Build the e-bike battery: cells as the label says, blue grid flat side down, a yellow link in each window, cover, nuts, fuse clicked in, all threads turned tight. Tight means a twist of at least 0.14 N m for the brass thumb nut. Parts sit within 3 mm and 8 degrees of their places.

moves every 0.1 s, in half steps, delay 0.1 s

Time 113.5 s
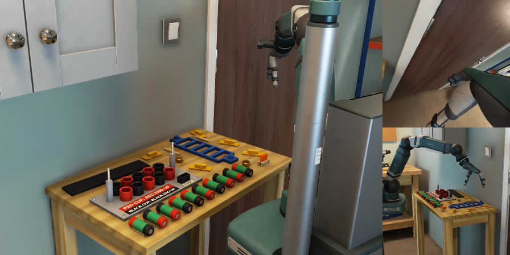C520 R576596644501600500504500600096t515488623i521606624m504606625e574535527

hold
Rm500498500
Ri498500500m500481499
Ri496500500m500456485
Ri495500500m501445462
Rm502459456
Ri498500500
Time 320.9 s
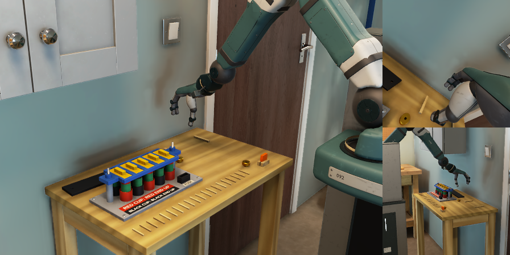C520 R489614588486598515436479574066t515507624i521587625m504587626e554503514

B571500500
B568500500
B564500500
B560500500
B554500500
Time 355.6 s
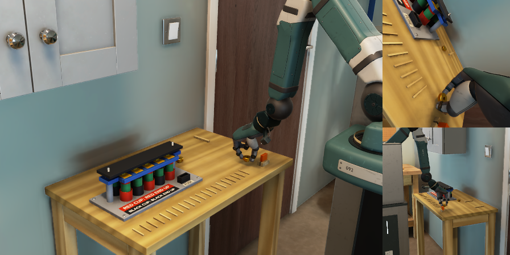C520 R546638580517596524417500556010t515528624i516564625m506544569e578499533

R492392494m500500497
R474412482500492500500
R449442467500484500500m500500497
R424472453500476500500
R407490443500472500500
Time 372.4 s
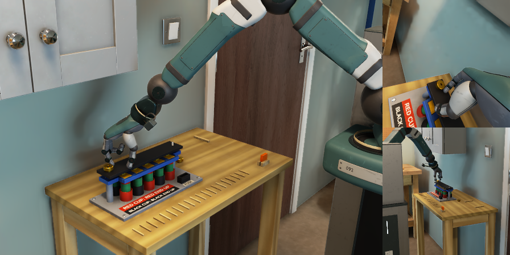C520 R456622522500600502402500521019t515522624i516570625m506544574e547509503

R506500463500494500500
R493500462500492500500
R481500464500492500500i500502501
R469500473500494500500
R461502488
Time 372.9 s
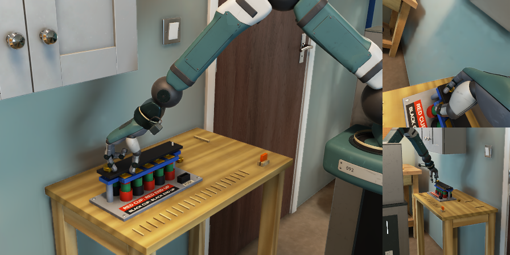C520 R455622513500600502401500515019t515522624i515570625m506544574e546509500

R457502510500502500500
R464502527500504500500
R490500522
R512500511500502500500
R515498508
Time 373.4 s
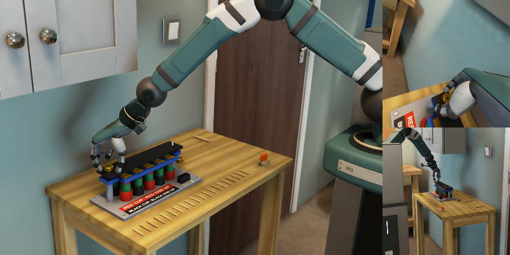C520 R448622516501600502401500517020t515522624i515572626m506544574e544512501

R508500512500502500500i500498499
R505500519500504500500i500495499
R508500521i500494499
Ri500493499
Ri500491499
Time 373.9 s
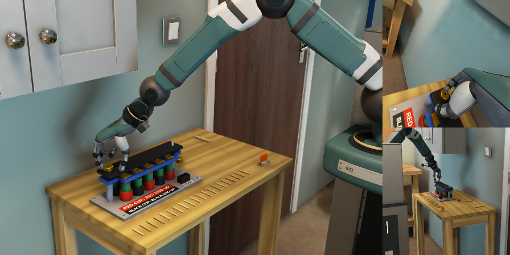C520 R449622519500600502402500518022t515522624i515576626m506544574e544512503

Ri500490499
Ri500489498
R501500504t500501500i500494499
R493500504502498499500t501508499i501490498m500500499
R488500501506492500500t501516496i502483496m500500497
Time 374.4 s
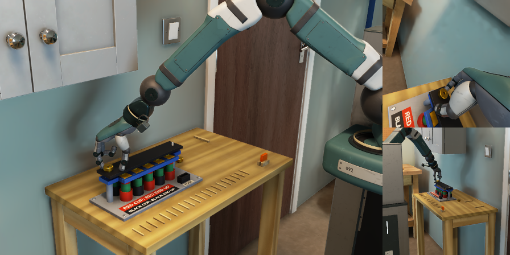C520 R449622519500600502402500518021t515523624i515574626m506544574e544513503

R489500497517478501500t502522494i503477494
R494500493527464501500t501515495i502482495m500500497
R499498488535454500500t499491502i499504501m500500502
R499500488536454502500t499490502
R499500490528464502500t499489502i499505501
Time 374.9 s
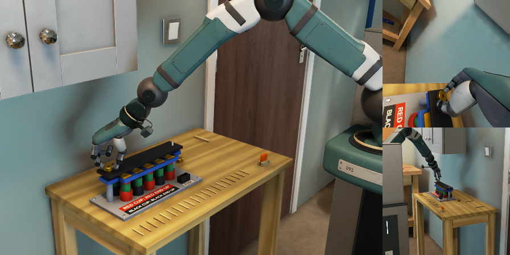C520 R447622519497598522400499491012t516528623i516568625m507543572e543513501

R500500494517478501500t500502500i500498500
R499500496508490500500t501515497i501487497m500500499
Rt500507500i500495500m500500501
Rt500499501i500500501
R500500500500500500500t501507498i501495499m499500500
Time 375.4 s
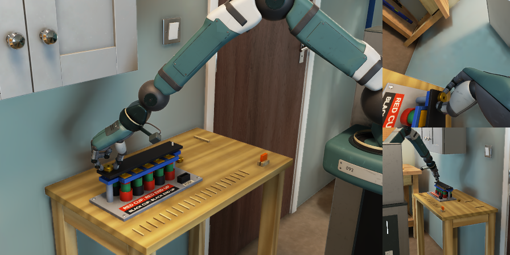C520 R446622518492595532403500477013t515527625i516566625m507543574e543513500

Rt501517495i502486495m500500497
Rt502523492i503480492
Rm500500497
R500500500498504499500t502522492i503480493m500500497
R499498502487516498500m500500497
R499498502474530497500t502522493m500500497
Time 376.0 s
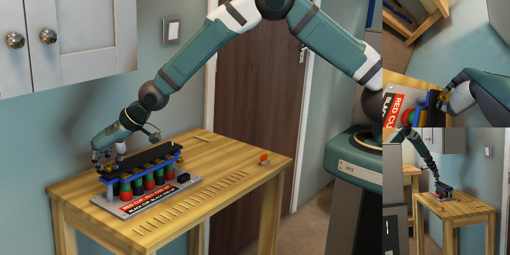C520 R446622518494596529402500481009t515530624i516564625m506544569e543513501

R497498505466544497500m500500497
R498498509460554499500
R500498508457558504500t505522492m500500497
R503500510459558508500
R503500510460558512500t507522493m500501498
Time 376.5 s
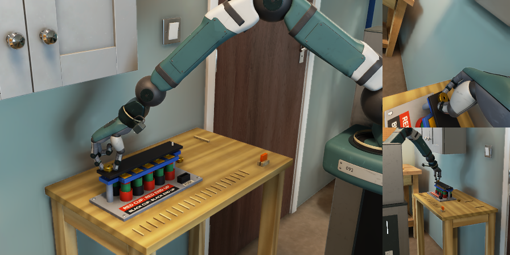C520 R446622518498600496404499526009t512530624i517564625m506544564e543514503

R505500509461556515500
R507502509462554519500
R508502506466546520500t509522493m500501499
R505502505476534517500
R505502505485522513500
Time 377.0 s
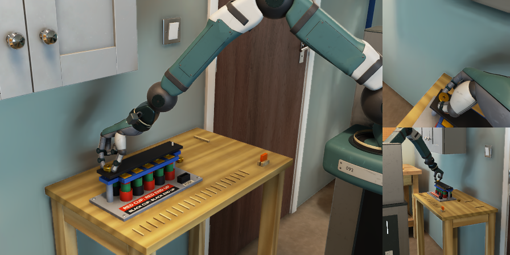C520 R447622519476593471423500564009t512530624i517564625m506545563e544512504

hold
R503500503498504501500
R501500504
hold
Rt506514496i501487496
R501500504500500500500t501503499i500497499
Rt500499500i500502500
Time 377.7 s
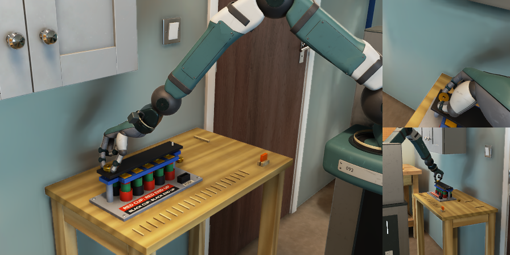C520 R447622519472591469426500567010t512530624i517565625m506545563e544512504

Rt500497500i500504500
Rt500496500i500504500
hold
R500500500i500499500
Ri500499500
R500494500
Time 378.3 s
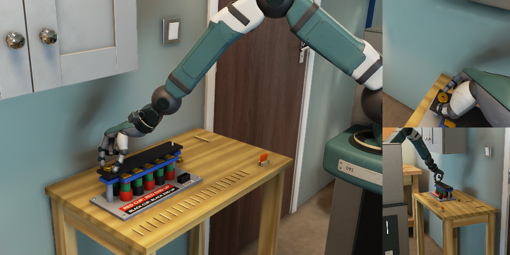C520 R447622519472591469426500567016t512525624i517568625m506545563e544512504

R500476500
R505462505502498499500t501498500i499501500m500499504
R516466520506496498500t502498500i499502500m500499506
R529480542512494497500t503496500i499504500m500500506
R544494566519492493500i499504500m500500506
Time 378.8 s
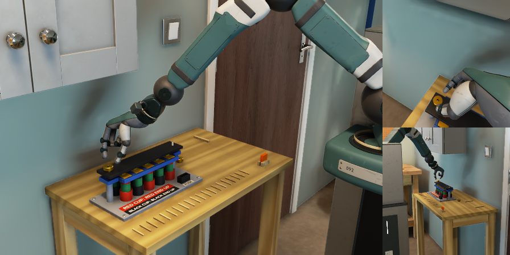C520 R450616523474592473425498566019t514523624i516570625m506544568e549508505

R555498584524488491500m500499505
R562498594528486488500m500499504
R565498598527486486500
R568500599527488486500
R568500601527488486500m500500501
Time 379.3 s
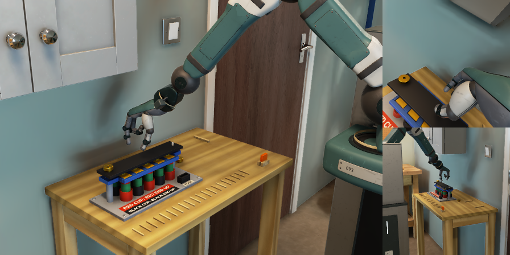C520 R464616544484598490418493557022t515521624i515573625m506544573e554504511

R568500601527486484500
R567500602526486482500
R567500602524488483500
R566504600524488483500
R564510594522486481500
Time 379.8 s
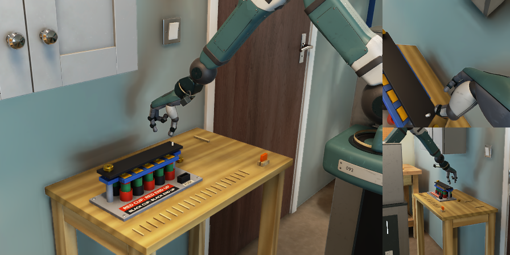C520 R483616573500599514410493544022t515521624i515573625m506543574e562502521

R557526583520486482500
R537556558515488487500
R522584533512490490500
R510596514509490493500
R504588505505492496500
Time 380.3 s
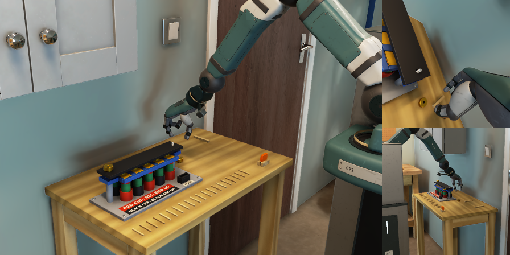C520 R492631586509596527406499534022t515521624i515573625m506543574e558511531

R502564499503494497500
R499538498
R499516498
hold
R500500500
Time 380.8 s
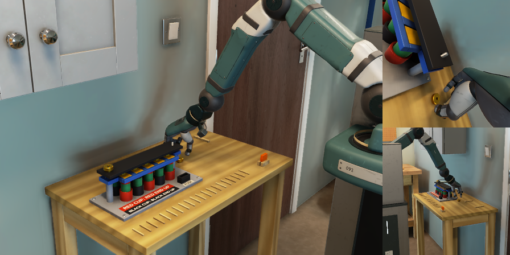C520 R492641586509596528405500531022t515521624i515573625m506543574e555517534

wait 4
R500514500
R500528500
R500532500
R500522500
R499510498
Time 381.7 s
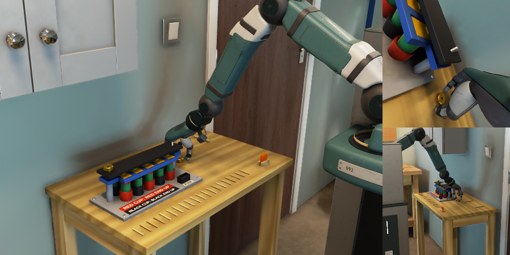C520 R492646586509596528405500531022t515521624i515573625m506543574e553521535

hold
hold
R500500500t500503500i500496500
hold
Ri500496500
Rt500503501i500496500
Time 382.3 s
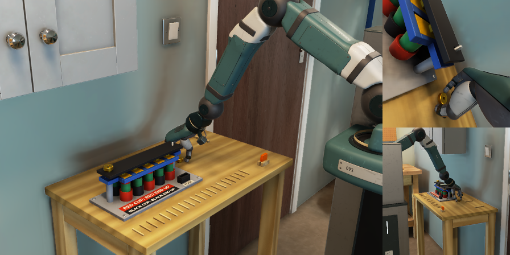C520 R492647586509596528405500531018t515523624i516570625m506543574e553521535

Ri500496500
Rt500503500i500496500
Rt500505500i500496500
Rt500505500i500496500
Rt500501500i500499500
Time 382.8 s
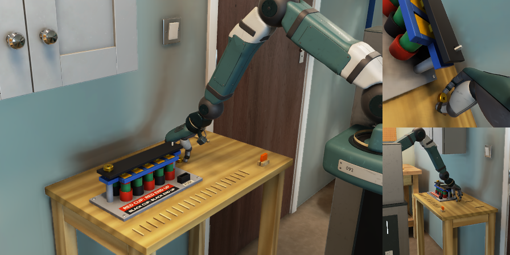C520 R492647586509596528405500531012t515527625i515565626m506543574e553521535

Rt500505498i500495498m500500499
Rt500509497i501490497m500500497
Rt501512496i502488496
R500496500t501512497m500500497
R500476500i502488497m500500497
R500448500m500500497
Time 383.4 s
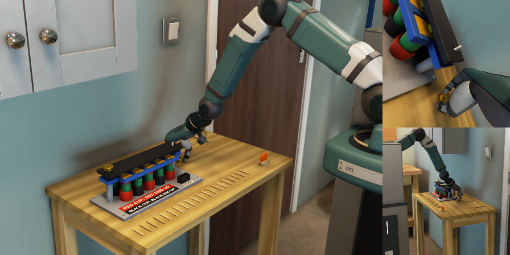C520 R492645586509596528405500531010t515528624i516564625m507544570e553520535

R500416500m500500497
R501396498
R499390490500498500500t501512497m500500497
R495398476500496500500
R488430445500490500500m500500497
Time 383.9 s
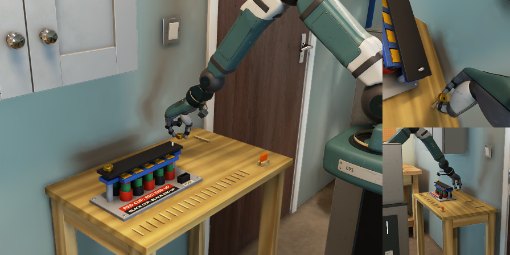C520 R492621584508595529405499530010t515528624i516564625m507544566e563505526

R482464416499484498500
R479488406499482498500
R481498418500484500500m500501498
R488510445500490500500
R494516471
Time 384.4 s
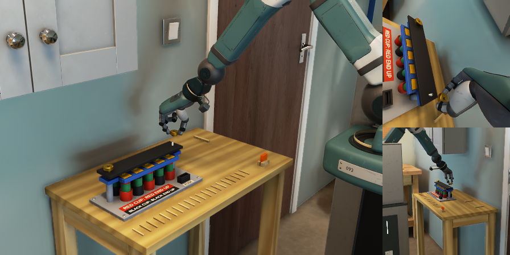C520 R488617565505595530402500517011t515528624i516564625m507545563e564499517

R495514489
hold
R499500498500500500500
hold
hold
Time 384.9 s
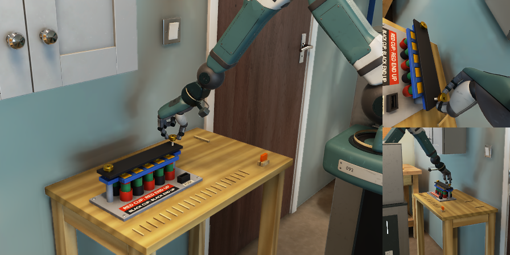C520 R487618563505595529401500517011t515528624i516564625m507545562e563500517

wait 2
R498506499
R498512499
R498514499
R500510500496504501500
R501504502487516504500
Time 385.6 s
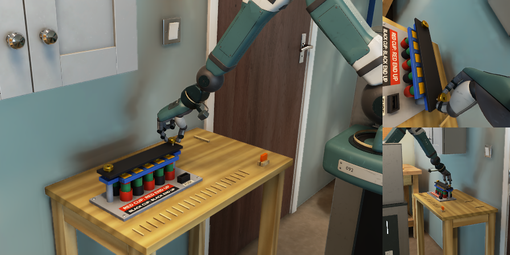C520 R487621563505596528402500518011t515528624i516563625m507545562e561501518

R499500504477530507500
R500500506471540508500t503512497
R502500506470544511500
R502500506476536511500
R501500504483524507500t502509498i500492498
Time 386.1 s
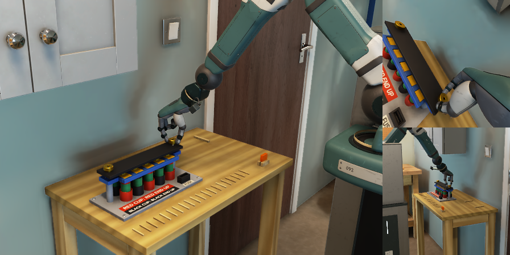C520 R487621563502600505412500547011t515528624i516563625m507545562e561502519

R501500502493512504500t500503499i500497499
Rt500499500i500501500
R502500499500500500500t500497500i501503500
Rt500496500i501504500
hold
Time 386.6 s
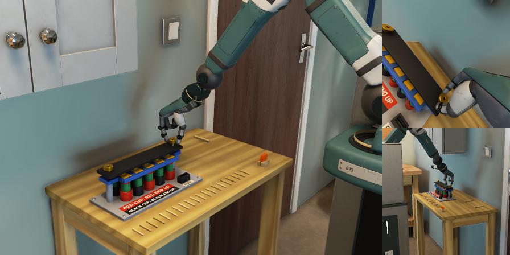C520 R487621563501600502415500552015t515525624i516566625m507545562e562502519

Rt500498500i500503500m500500501
Ri499503500m500499506
Rm500500507
Rm500500506
Rm500500506
